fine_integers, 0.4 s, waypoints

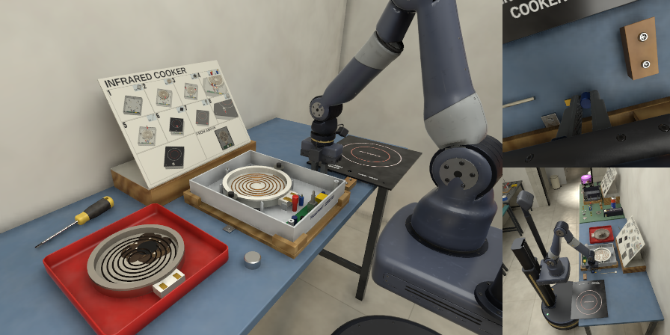R 409 -51 6, 0 1 -100, -100 -1 0, 15. Base. Camera 41 719 466, 57 -69 -45, -77 -63 0
40950,-5121,615,-22265,22127,78,1477,0,0,0

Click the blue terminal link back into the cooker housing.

40888,-4715,7145,-22328,22223,123,0,1,39,0
